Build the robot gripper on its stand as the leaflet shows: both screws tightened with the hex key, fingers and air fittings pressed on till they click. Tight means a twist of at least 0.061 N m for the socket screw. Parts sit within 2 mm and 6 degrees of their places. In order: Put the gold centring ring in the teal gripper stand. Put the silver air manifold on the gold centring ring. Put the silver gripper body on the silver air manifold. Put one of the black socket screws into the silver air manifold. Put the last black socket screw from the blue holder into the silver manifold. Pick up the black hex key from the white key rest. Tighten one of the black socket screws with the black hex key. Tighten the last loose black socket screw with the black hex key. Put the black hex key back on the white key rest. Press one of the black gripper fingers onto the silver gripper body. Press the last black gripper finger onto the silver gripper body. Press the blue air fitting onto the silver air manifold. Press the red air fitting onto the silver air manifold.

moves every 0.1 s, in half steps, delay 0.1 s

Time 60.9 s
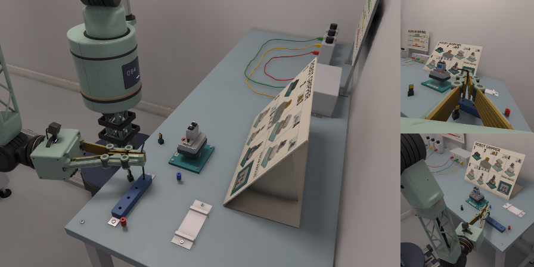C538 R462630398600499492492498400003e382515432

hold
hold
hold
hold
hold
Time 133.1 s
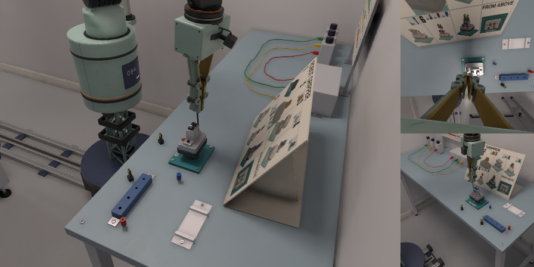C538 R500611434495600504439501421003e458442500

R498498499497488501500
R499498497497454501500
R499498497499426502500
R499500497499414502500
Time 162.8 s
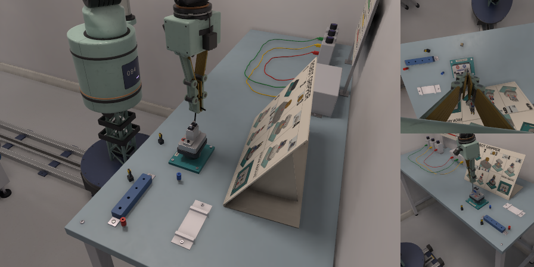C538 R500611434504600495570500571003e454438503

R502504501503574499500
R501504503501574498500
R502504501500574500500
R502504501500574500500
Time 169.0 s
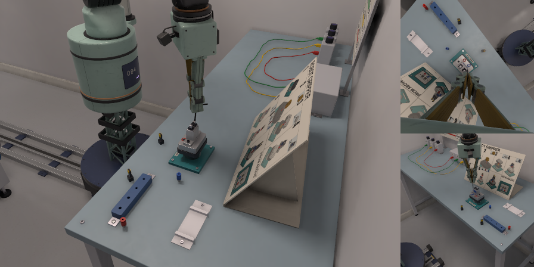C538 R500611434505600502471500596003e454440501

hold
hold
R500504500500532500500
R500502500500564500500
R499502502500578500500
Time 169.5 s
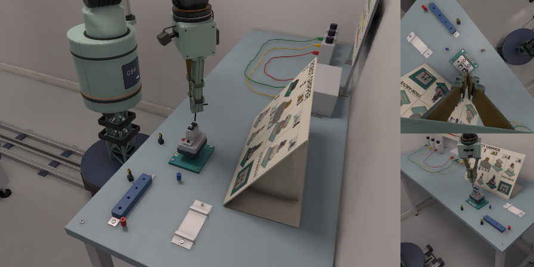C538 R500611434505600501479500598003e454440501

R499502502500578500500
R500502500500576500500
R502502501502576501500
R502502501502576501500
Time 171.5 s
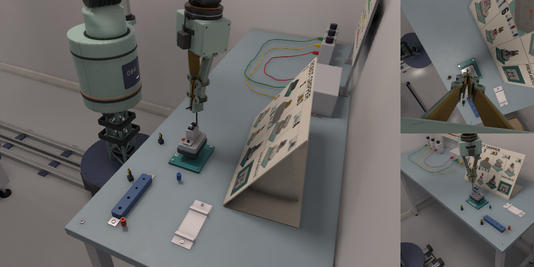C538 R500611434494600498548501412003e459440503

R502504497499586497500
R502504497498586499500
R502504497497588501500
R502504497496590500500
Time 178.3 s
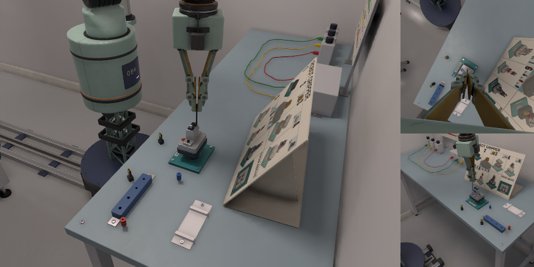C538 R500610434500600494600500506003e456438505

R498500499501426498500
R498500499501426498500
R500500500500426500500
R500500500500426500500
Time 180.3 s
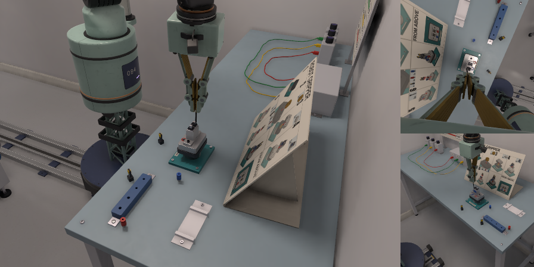C538 R500610434501600506402500518003e455441499

R500500500500496500500
hold
hold
R500504500
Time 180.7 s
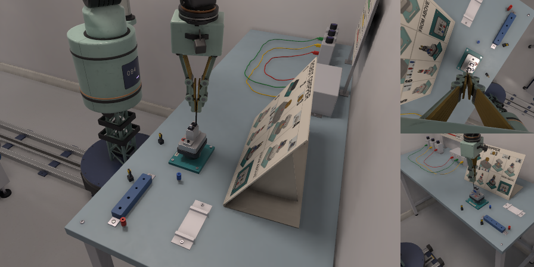C538 R500610434500600506400499508003e456442499

R500510500
hold
hold
R500502500498536499500
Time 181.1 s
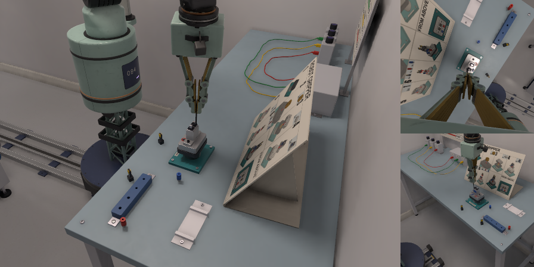C538 R500611434500600506400499508003e456442499

R500502500500572500500
R498502499500588500500
R498502499500588500500
R497502501500588500500
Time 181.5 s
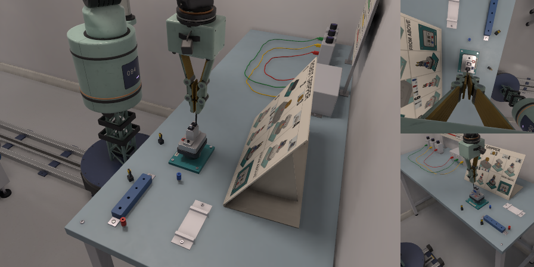C538 R500611434503600505412500548003e455441499

R499502502500586500500
R499502502502584501500
R499502502502580501500
R499502502502578501500
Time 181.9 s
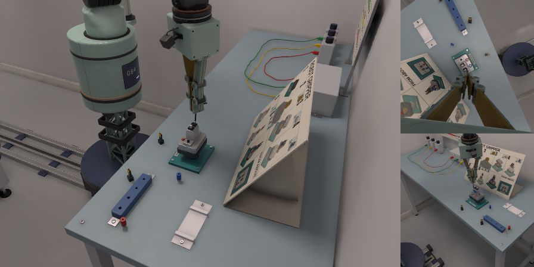C538 R500611434506600502458500591003e454440500

R499502502500578500500
R500502500500572500500
R502502501502564501500
R502502501502562501500
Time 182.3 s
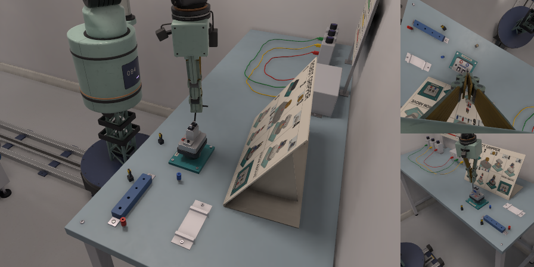C538 R500611434506600499513500599003e453439502

R499502502500558500500
R499502502500542500500
R499502502500528500500
R500502500502520501500
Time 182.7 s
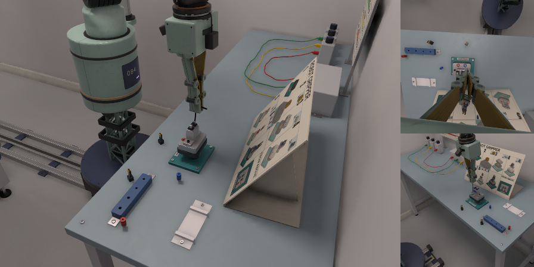C538 R500611434505600497551500586003e454438503

R500502500502520501500
R502502501501520498500
R502502501500518500500
R502502501500510500500
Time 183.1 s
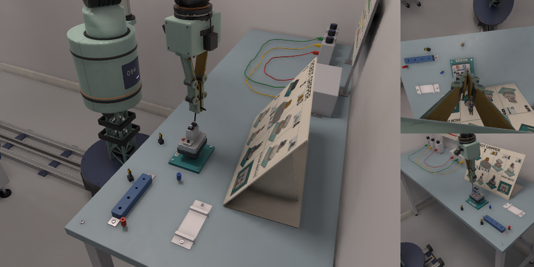C538 R500611434504600497564500577003e454438503

hold
R500502500
hold
R500502500501504498500
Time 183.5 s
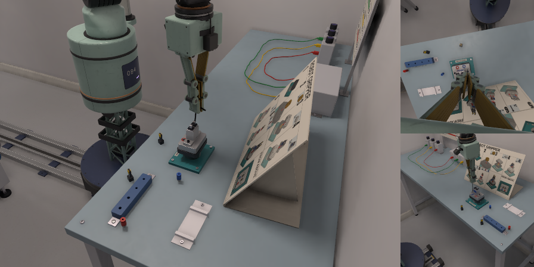C538 R500611434504600496567500574003e454438503

R500502500500518500500
R502502501500530500500
R502502501500536500500
R502502501500534500500
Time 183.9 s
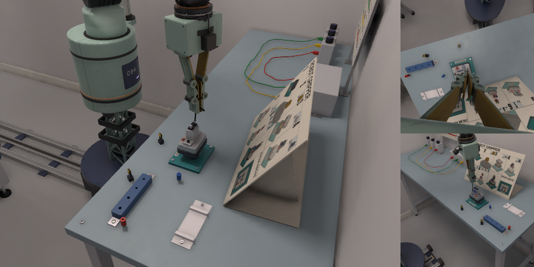C538 R500611434504600495576500565003e454438504

hold
R500502500501506498500
hold
hold
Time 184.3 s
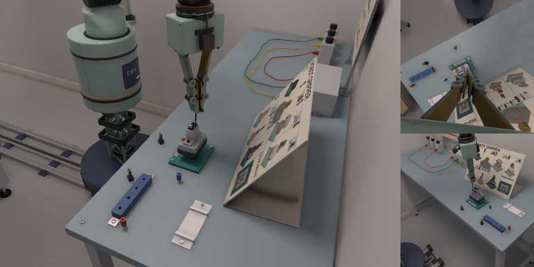C538 R500611434503600495585500553003e455438504

R500502500500514500500
R502502501500530500500
R502502501500538500500
R502502501500536500500
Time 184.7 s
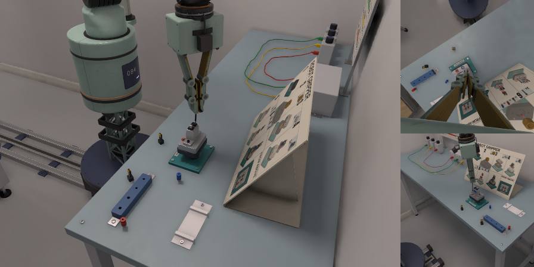C538 R500611434503600495590499543003e455438504

R500502500500522500500
hold
hold
R500502500500514500500
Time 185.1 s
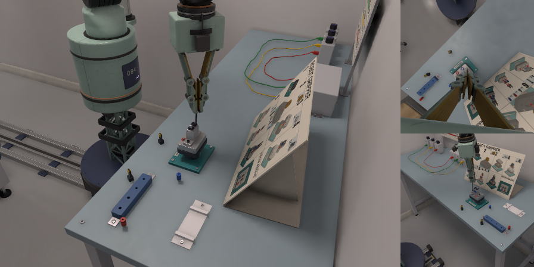C538 R500611434502600494596500527003e455438504

R500502500500530500500
R500502500500538500500
R500502500500534500500
R500502500501522498500
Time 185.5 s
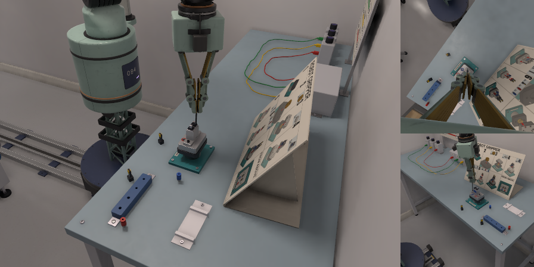C538 R500611434501600494600500509003e456438504

hold
hold
R502502501500514500500
R500502500500530500500
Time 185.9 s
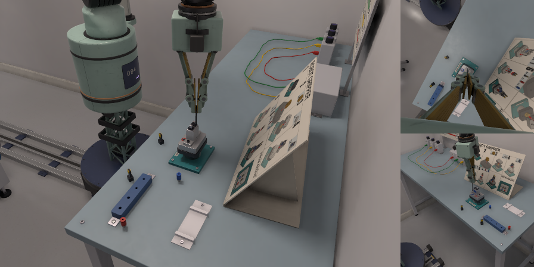C538 R500611434501600494600499499003e456438504

R501502498500538500500
R501502498501534498500
R503502499500522500500
hold
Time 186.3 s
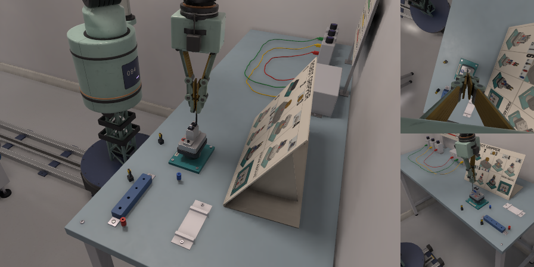C538 R500611434499600494597500476003e457439504

hold
R500502500
R500502500501502498500
R500502500501514498500
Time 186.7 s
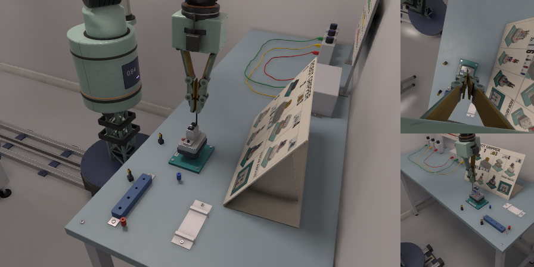C538 R500611434498600494596500472003e457439504

R500502500501528498500
R503502499500536500500
R503502499500536500500
R503502499500522500500
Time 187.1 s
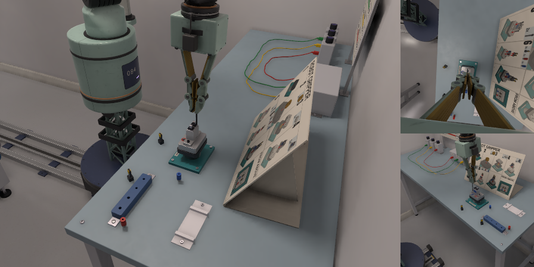C538 R500611434498600495589500455003e457439504

hold
hold
R500502500498516499500
R500502500498530499500
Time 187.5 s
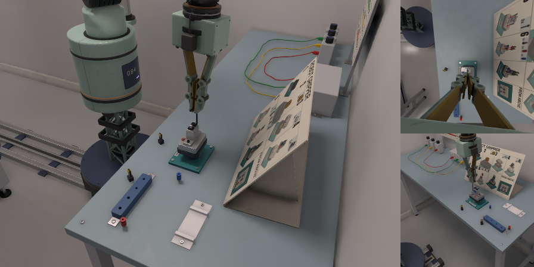C538 R500611434497600495585500447003e458439504

R503502499501536498500
R503502499501534498500
R501502498501522498500
hold
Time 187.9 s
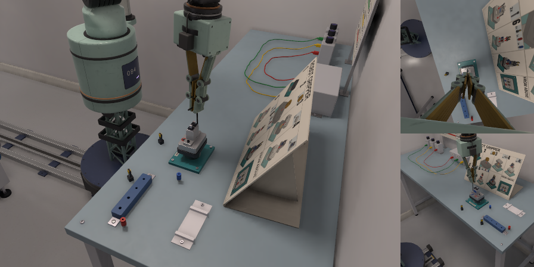C538 R500611434496600496569500428003e458440503

R501502498498502499500
hold
hold
R500502500500514500500
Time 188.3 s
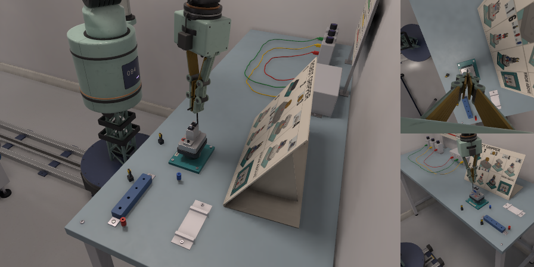C538 R500611434496600496566500425003e458440503

R500502500500530500500
R501502498500536500500
R501502498498534499500
R501502498498522499500
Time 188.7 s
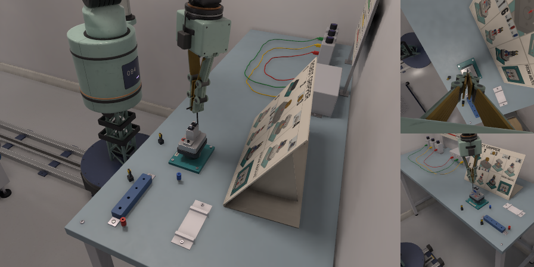C538 R500611434495600497552500415003e459440503

hold
hold
hold
R501502498500516500500
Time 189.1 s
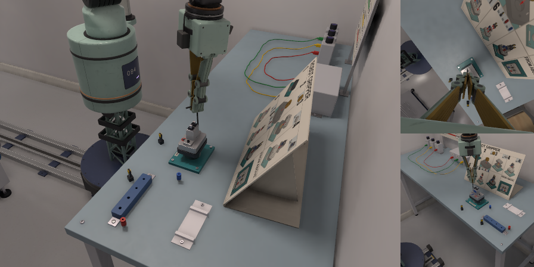C538 R500611434495600497544500410003e459440503

R501502498500532500500
R501502498500538500500
R501502498498534499500
R500502500498522499500
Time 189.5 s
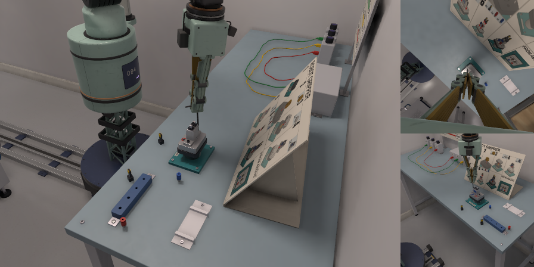C538 R500611434494600499523500403003e459441502

hold
hold
R500502500500514500500
R501502498500530500500
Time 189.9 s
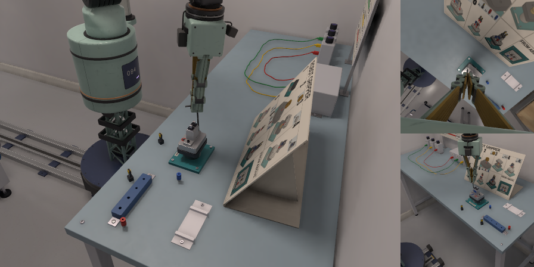C538 R500611434494600498516499401003e459441502

R501502498500538500500
R500502500500534500500
R500502500498522499500
hold
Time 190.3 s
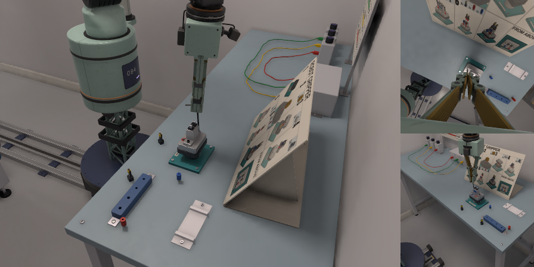C538 R500611434494600500491500400003e459442501

hold
hold
R501502498500514500500
R501502498500530500500
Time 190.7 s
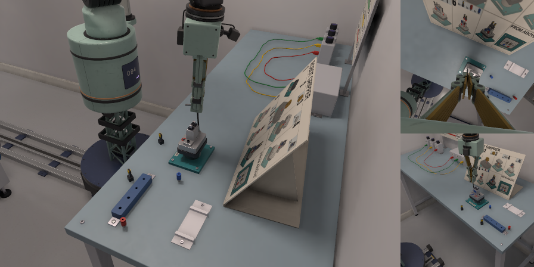C538 R500611434494600500488499401003e459441501

R499502497500538500500
R498502499500536500500
R500502500498522499500
hold
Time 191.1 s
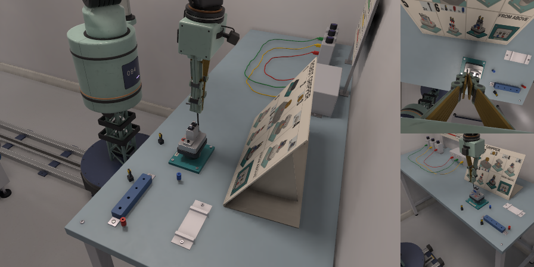C538 R500611434494600502463500407003e459442500

hold
hold
R499502497500516500500
R499502497500530500500
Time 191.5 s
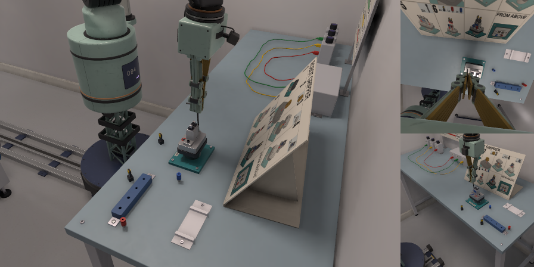C538 R500611434494600502461499408003e459442501

R499502497500536500500
R500502500500536500500
R500502500498522499500
R498502499498508499500
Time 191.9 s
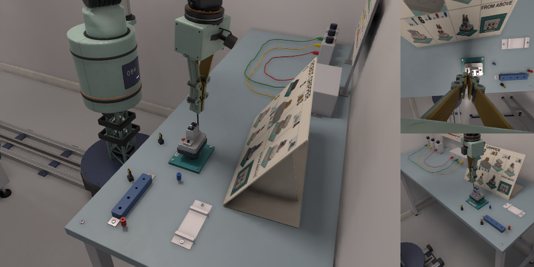C538 R501611434495600504439500421003e459442500

hold
hold
R501502498
R501502498499498502500
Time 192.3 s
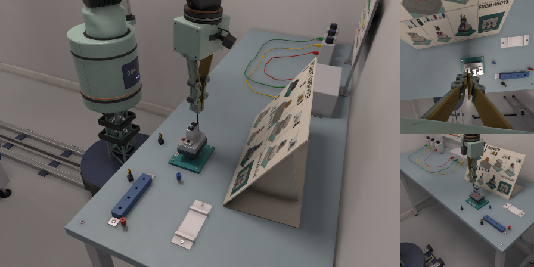C538 R500611434496600504438500422003e458442500

R501496498499494502500
R499490497500484500500
R498488499498456499500
R499494502500428500500
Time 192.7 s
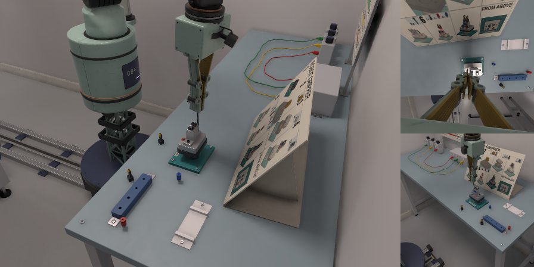C538 R500610434495600503446500416003e459442500

R501500503500414500500
R500502500499414502500
R500500500500416500500
R500500500500416500500
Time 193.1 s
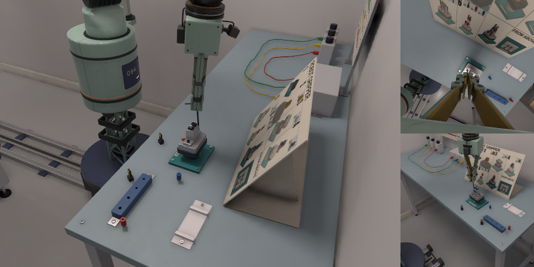C538 R500610434494600499504499400003e459441502

R500500500500418500500
R501500503500420500500
R500498500500420500500
R500498500500420500500
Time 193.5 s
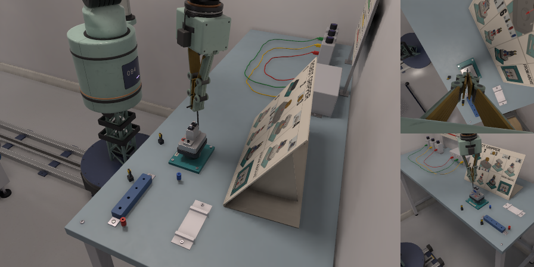C538 R500610434496600496561500421003e458439504

R500500500500422500500
R500500500500422500500
R500500500500422500500
R500500500500424500500
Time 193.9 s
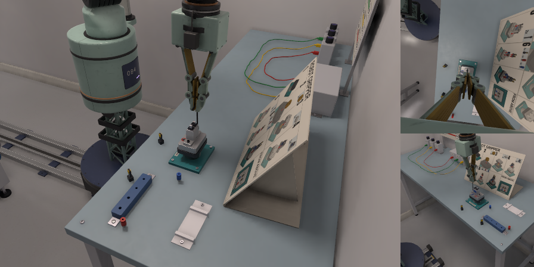C538 R500610434498600494595500468003e457438505

R498500499500424500500
R497502501500426500500
R497500501501426498500
R500500500500426500500
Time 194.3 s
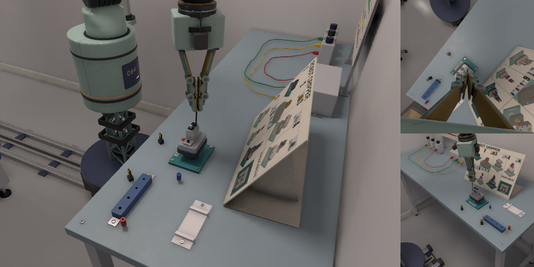C538 R500610434502600494597500523003e455438505

R500500500500426500500
R500502500500426500500
R498500499500426500500
R501500498500426500500
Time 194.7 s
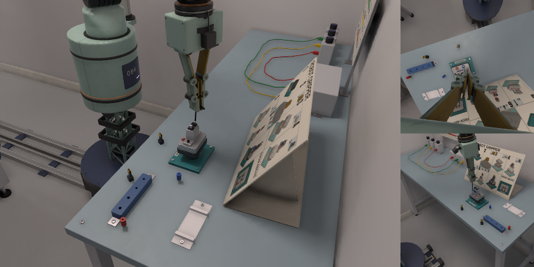C538 R500610434504600496571500570003e454438504

R500500500500426500500
R500500500500426500500
R500500500500424500500
R500500500502424501500
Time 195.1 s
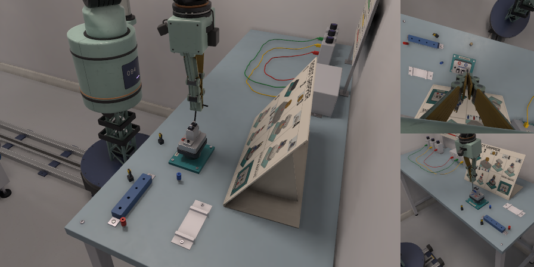C538 R500610434506600498524500597003e453438503

R499502497502424501500
R499500497500422500500
R500500500501420498500
R500500500500418500500
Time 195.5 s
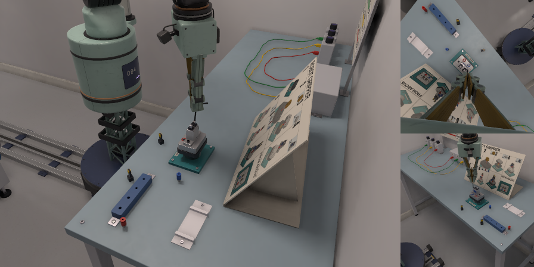C538 R500610434505600502467500594003e453439501

R500500500500416500500
R502500501500416500500
R500500500500416500500
R500502500500414500500
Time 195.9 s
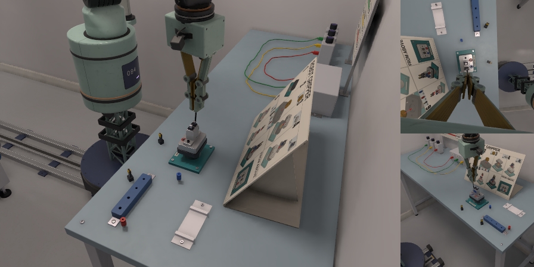C538 R500610434503600505418500558003e454440500

R500502500500412500500
R500500500500430500500
R501500498500464500500
R501500498500490500500
